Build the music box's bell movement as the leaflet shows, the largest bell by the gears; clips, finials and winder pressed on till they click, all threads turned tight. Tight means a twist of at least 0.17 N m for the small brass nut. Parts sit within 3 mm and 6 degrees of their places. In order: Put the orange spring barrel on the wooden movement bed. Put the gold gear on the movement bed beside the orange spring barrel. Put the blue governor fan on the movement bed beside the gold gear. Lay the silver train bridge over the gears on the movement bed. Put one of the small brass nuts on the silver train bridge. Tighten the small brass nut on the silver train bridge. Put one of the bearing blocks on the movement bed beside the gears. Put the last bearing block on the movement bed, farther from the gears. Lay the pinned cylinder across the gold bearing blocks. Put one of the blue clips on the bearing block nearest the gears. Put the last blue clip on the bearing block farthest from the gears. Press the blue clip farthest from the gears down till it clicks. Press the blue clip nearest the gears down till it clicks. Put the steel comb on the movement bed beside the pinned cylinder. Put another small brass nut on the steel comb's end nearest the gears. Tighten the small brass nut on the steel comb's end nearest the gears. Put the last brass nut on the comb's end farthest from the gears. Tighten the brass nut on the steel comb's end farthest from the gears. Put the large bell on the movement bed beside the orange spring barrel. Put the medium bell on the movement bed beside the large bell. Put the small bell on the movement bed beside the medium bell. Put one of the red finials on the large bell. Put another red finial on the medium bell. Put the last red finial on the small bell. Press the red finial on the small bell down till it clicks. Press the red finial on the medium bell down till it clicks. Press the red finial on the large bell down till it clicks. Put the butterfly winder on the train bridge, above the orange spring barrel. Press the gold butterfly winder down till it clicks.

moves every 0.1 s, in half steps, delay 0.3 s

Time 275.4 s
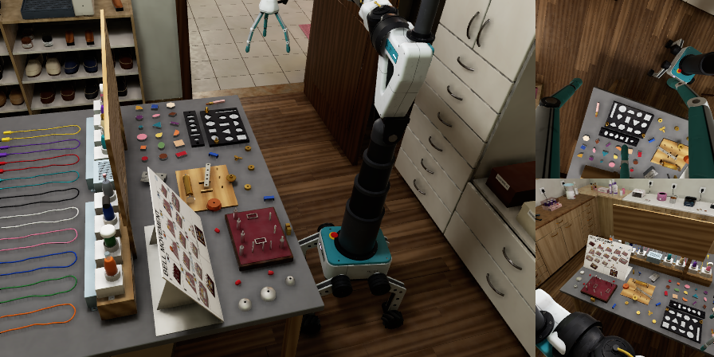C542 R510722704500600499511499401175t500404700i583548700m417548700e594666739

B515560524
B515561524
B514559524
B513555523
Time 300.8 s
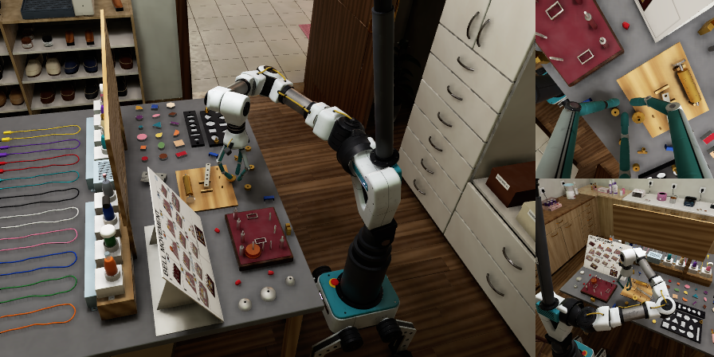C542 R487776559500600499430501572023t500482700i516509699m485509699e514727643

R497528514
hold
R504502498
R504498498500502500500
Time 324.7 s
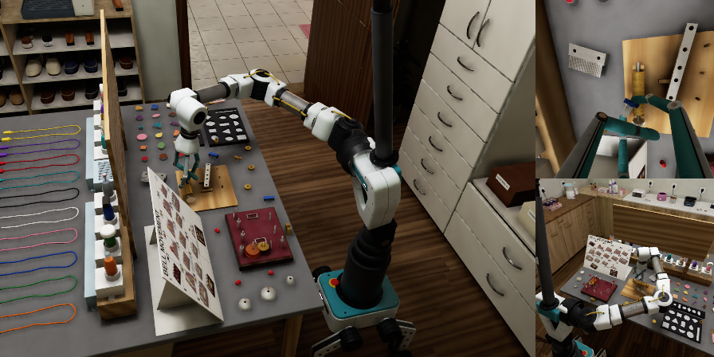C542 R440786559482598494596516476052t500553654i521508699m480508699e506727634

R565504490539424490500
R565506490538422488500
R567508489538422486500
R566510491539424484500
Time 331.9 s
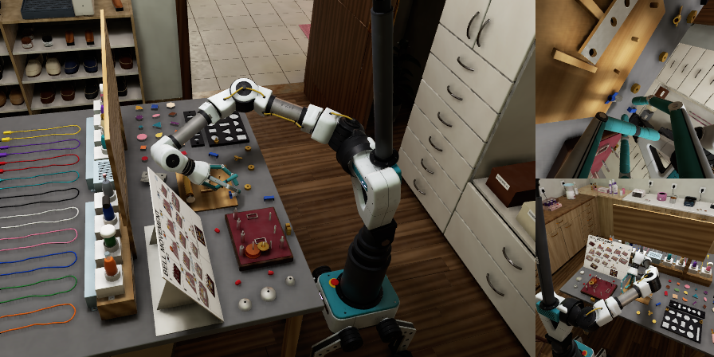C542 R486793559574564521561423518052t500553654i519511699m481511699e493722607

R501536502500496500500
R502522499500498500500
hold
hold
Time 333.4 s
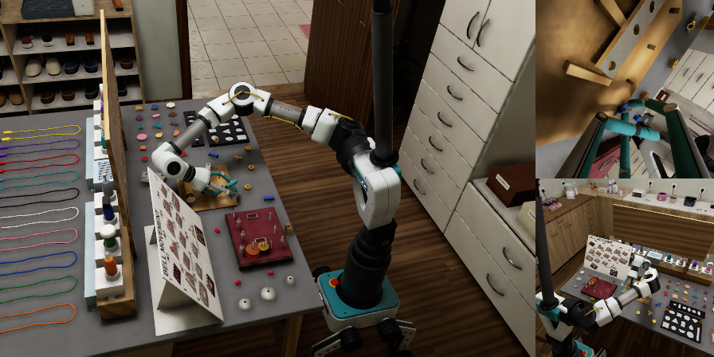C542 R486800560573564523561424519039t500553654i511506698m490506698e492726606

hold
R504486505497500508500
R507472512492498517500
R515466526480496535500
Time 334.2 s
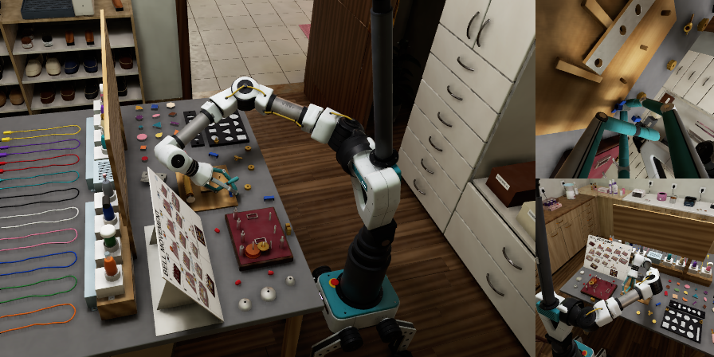C542 R486798562567572520568430524036t500553654i510503699m491503699e495722613

R531486552461490571500
R531488552462488573500
R532490549464488574500
R532492549468490572500
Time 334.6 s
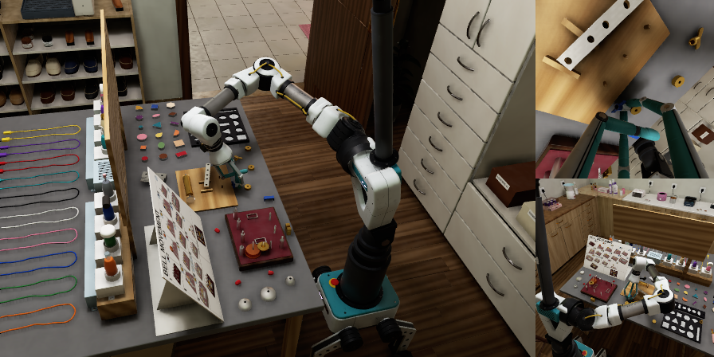C542 R489796570533594503586469540036t500553654i510503699m491503699e515718642

R531494548470490572500
R529498547471490569500e737642551
R528502545474492567500e752616521
R523510538482494554500e723582498
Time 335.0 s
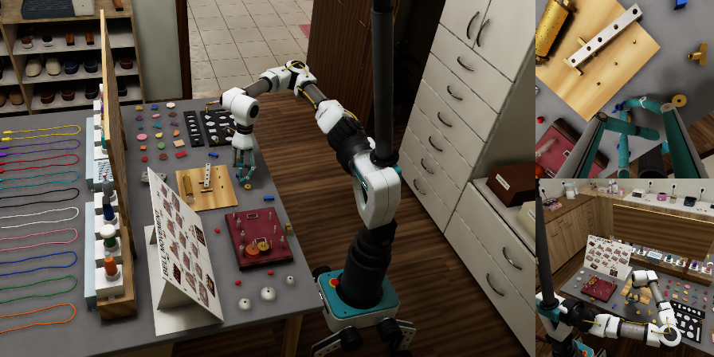C542 R491795578490598482586518548036t500553654i510503699m491503699e545735665

R516516528489496540500e667558483
R508516514494498522500e598536484
Re546520491
hold
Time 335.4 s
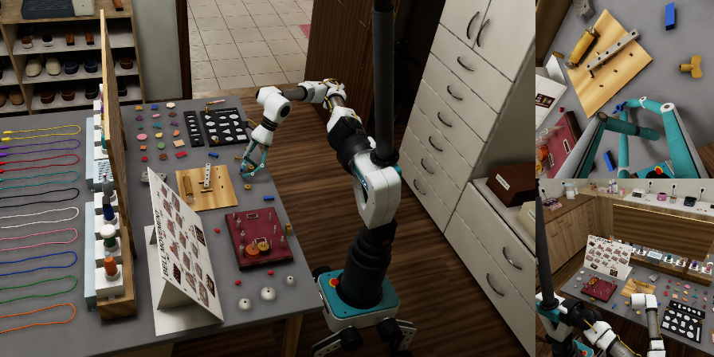C542 R492795584458584466571554546036t500553654i510503699m491503699e585756671

R504498498498500501500
hold
hold
hold
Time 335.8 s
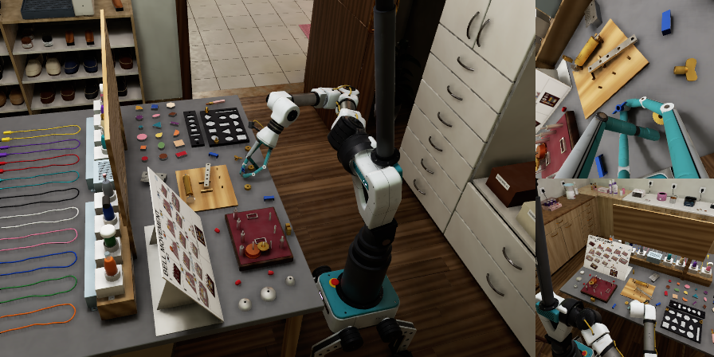C542 R493797586448577463562564545036t500553654i510503699m491503699e597760669

R502498499502500499500
R501502497503500497500
R501506497505500496500
R503510497
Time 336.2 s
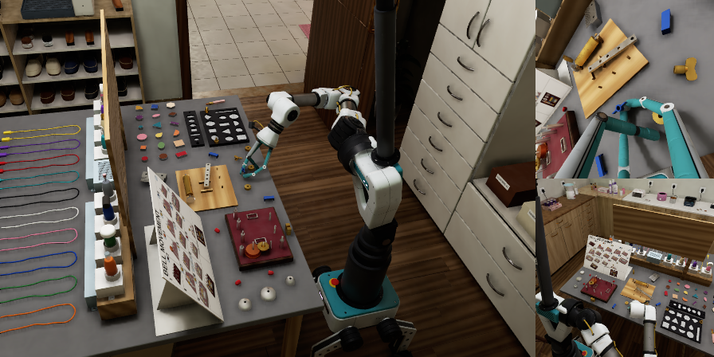C542 R493797586448576462562565544036t500553654i510503699m491503699e598760669

R504510498
R504510498502500499500
R502508499
R501504497
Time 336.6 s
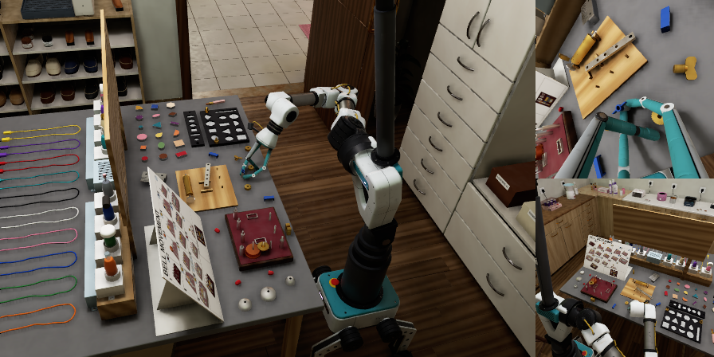C542 R493798586449578464564562546036t500553654i510503699m491503699e596759670

hold
hold
Ri505503499m495503499
hold
Ri504503499m496503499
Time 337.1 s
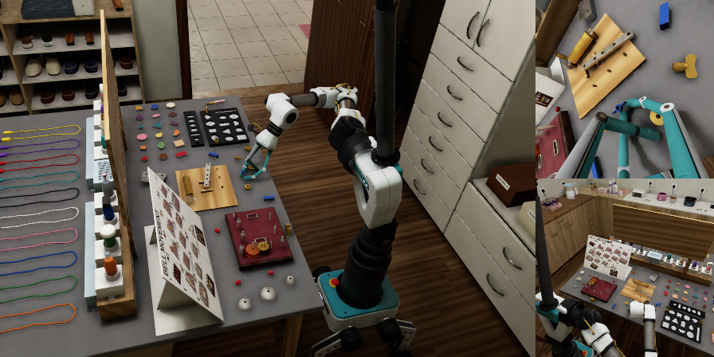C542 R493800586449579464564562546036t500553654i510503699m491502699e596759670

Ri506504500m493504500
Ri508506502m491505502
Ri510507503m489507503
Rm492506503
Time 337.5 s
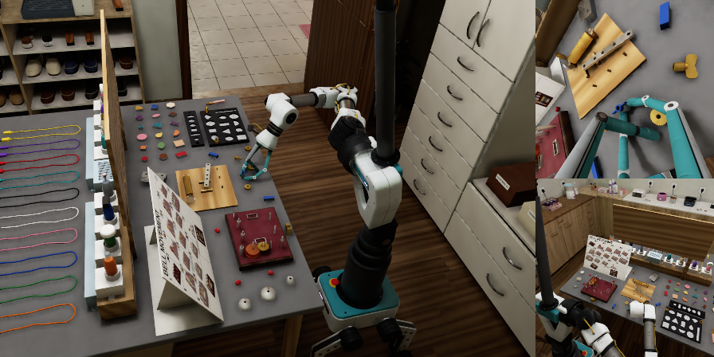C542 R493800586449579464564562546041t500553654i513504698m487504697e595759670

Ri507506503m496506503
Ri504506503m499505503
hold
hold
hold
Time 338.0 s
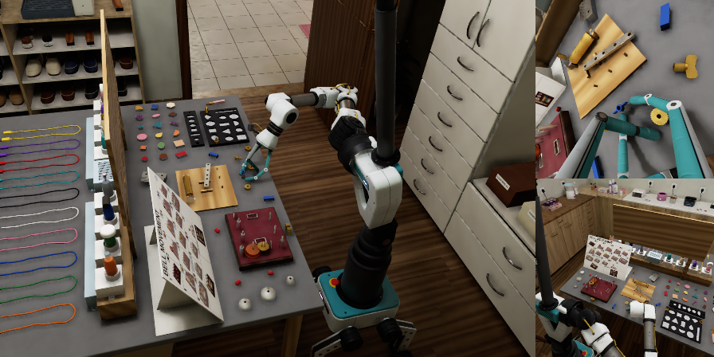C542 R493800586449578464564562546050t500553654i519507698m481507698e595759670

R509498507
R521488513
R527474517
R526464515i496498498m503498498
R518458507m503497498e516508496
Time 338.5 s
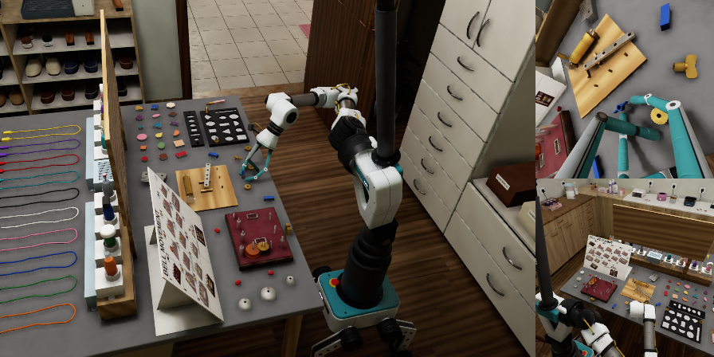C542 R493799586449578464564562546050t500553654i520507700m482507700e596759670

R510460502i496497499m502498499e499506498
R504472500i499501500m500501500
R502484499m500502500
hold
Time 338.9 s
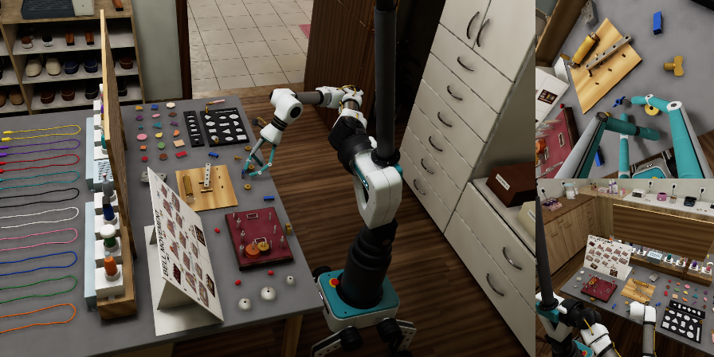C542 R497794589449579464564562546049t500553654i518508699m483508699e601760669

Ri500501500
hold
hold
R502496499
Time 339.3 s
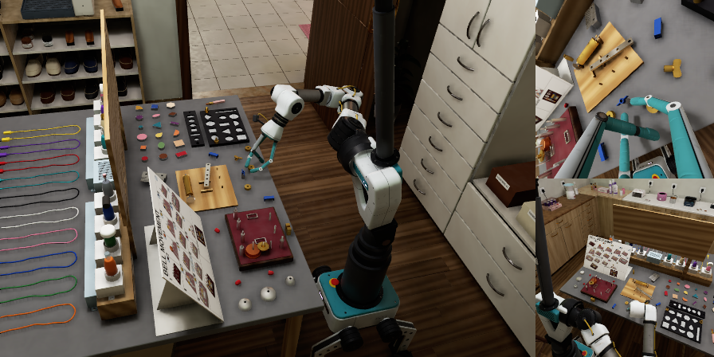C542 R497791589449579464564562546049t500553654i517509699m483510699e600760669

hold
hold
R501496497
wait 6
R502498499
hold
hold
hold
R498492494504504490500t500459534i496498500m504498500
R492488491508510479500t500440541i499500500m501500500
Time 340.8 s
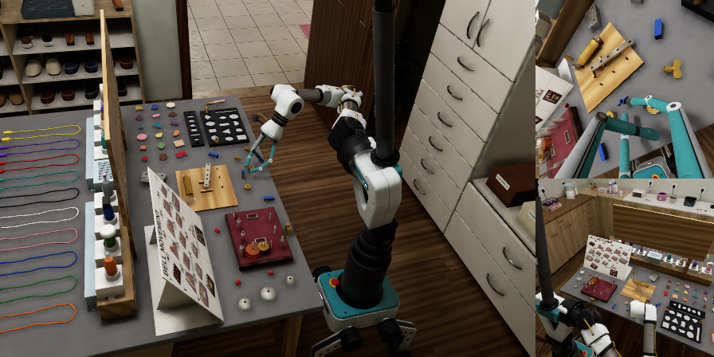C542 R497791590449579464564562546049t500553654i517510699m483510699e600760669

R485482485517518462500
R479478481523524451500t500464514
R475474476528530444500m499500500
R474476474531530445500
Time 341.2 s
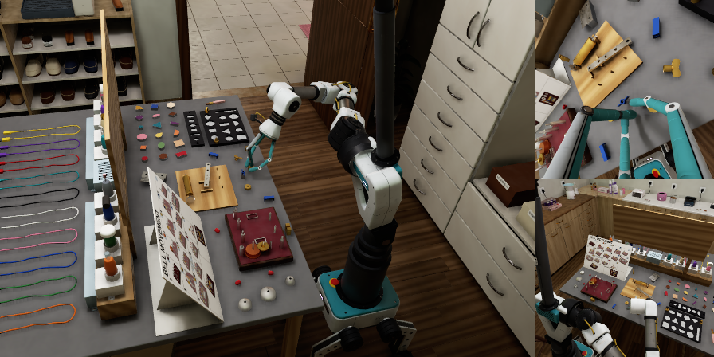C542 R497790589455583468570555545014t500506691i515509699m485509699e594757670

R480480478527526456500
R487484484522520469500
R494488492513512484500
hold
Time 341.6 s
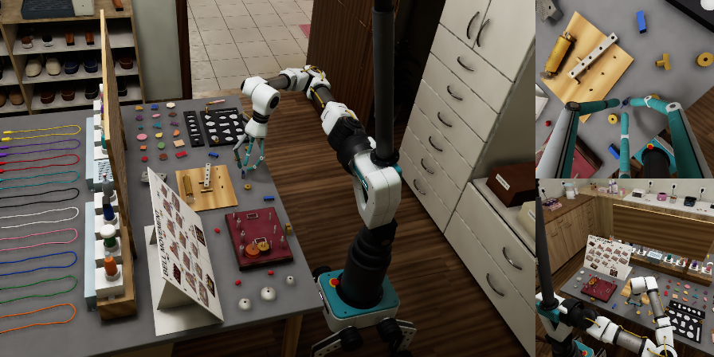C542 R494788587480597488590523538024t500482699i516510699m484509699e558740670

hold
R504498498
hold
hold
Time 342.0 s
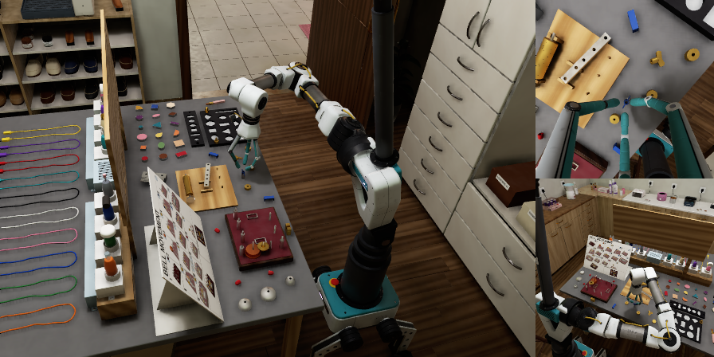C542 R493787586490599496594511533024t500482699i516510699m484509699e543734664

hold
R502514499500498500500
R502532499501496497500
R503540501
R503536501
R504522498
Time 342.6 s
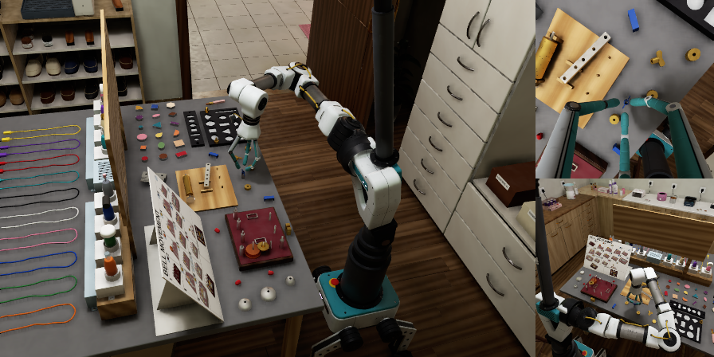C542 R493787586490599496594511533024t500482699i516510699m484509699e543734664

hold
hold
hold
hold
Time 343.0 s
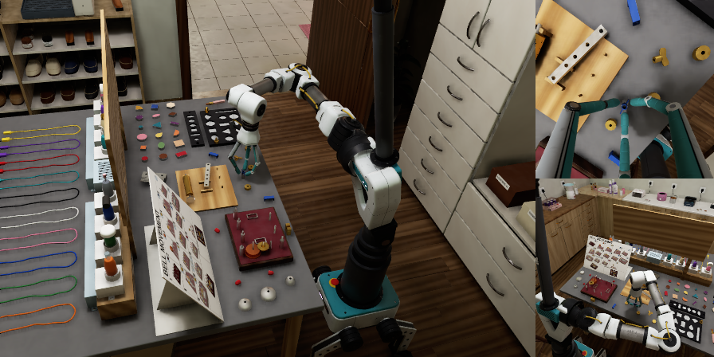C542 R493794587491600497593510535024t500482699i516510699m484509699e544735665

Rt500504500i496498500m504498500
hold
Rt500504500i496498500m504498500
Rt500504500i497497500m504498500
Rt500501500i499499500m502499500
Rt500506498i492495497m508495497
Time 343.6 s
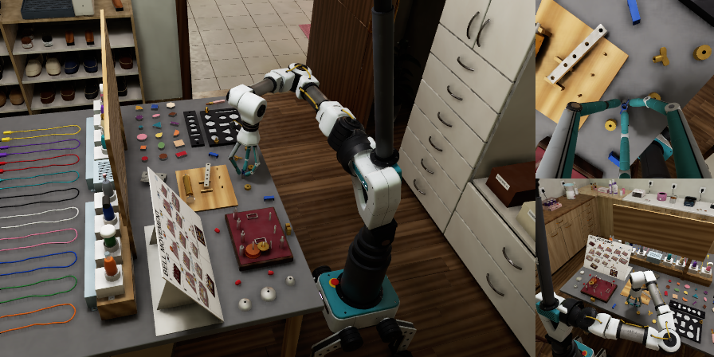C542 R493794587491600497593510535020t500484699i514509699m486508699e544735665

Rt500512495i485491493m515491493
Rt500516494i481489491m519488491
Ri483489492m518489492
hold
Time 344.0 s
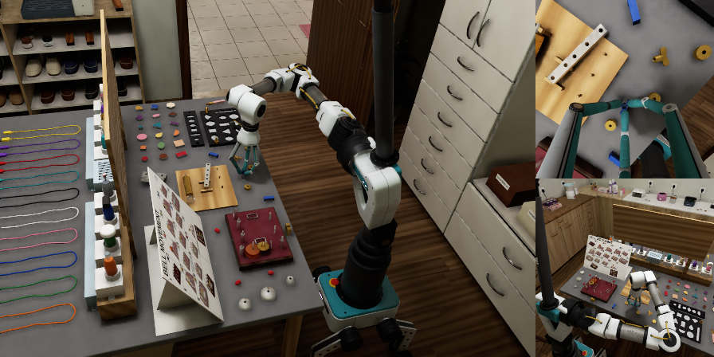C542 R493794587491600497593510535011t500488699i510506699m490506699e544735665

Rm517491493
Rt500509497i489492495m510495496
hold
Ri489491496m511495496
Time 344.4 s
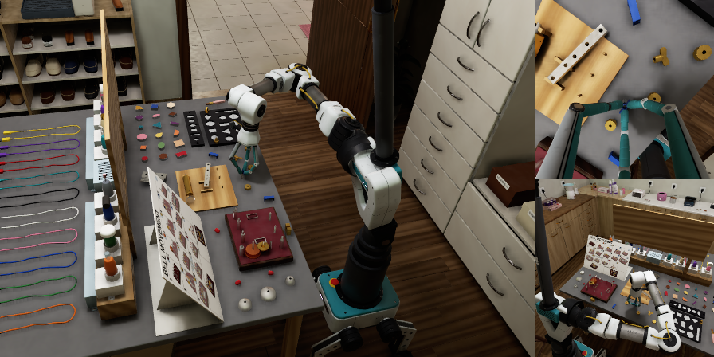C542 R493794587491600497593510535006t500490698i508506698m493504698e544735665

R503494497
R504482490501492502500
R508470477503480501500
R515466452504456500500
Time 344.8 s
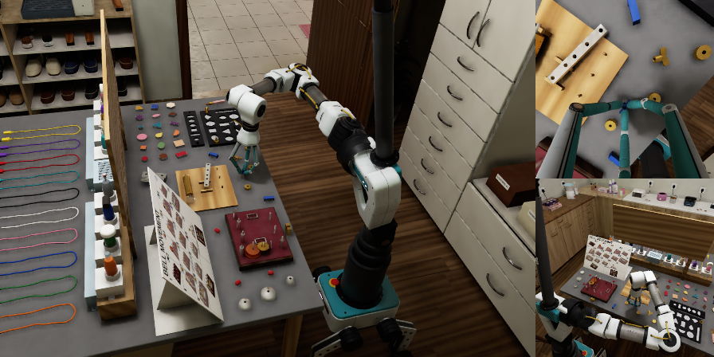C542 R493794587491600497593510535007t500490698i508506698m492504698e544735665

R520470429506436498500e438470466
R523476412507420497500e427464457
R525478407507414497500e423458448
R527478406507412497500e420466440
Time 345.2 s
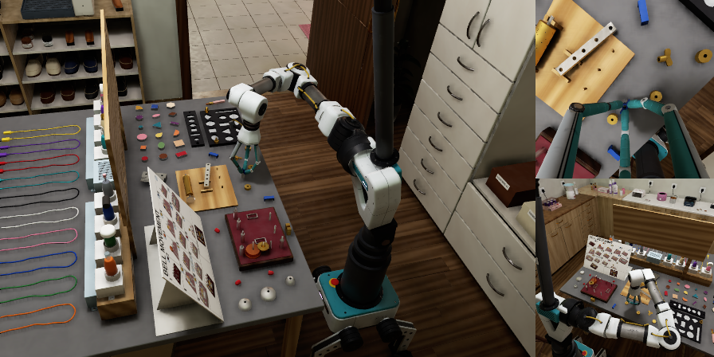C542 R494791583491600497589510545007t500490698i509506699m493505698e540734663

R529478405505412496500e422470433
R526480404505412496500i488491494m510494496e423474431
R526480404504412494500e428470428
R529478405502412495500
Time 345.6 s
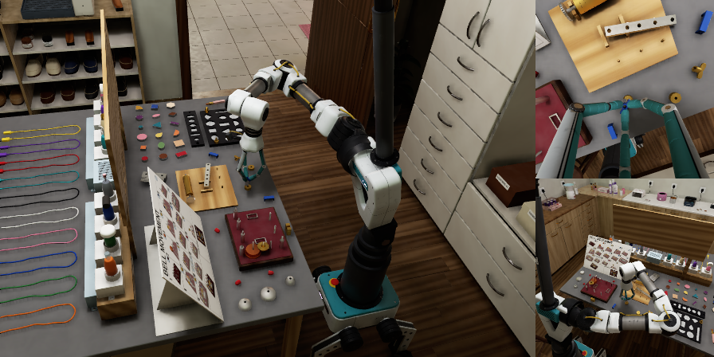C542 R498787568494600498557505582007t500490698i509506699m493505698e526726654

R526478404502412495500
R529480405500412496500
R526480404500412496500
R527480406500412496500e448484409
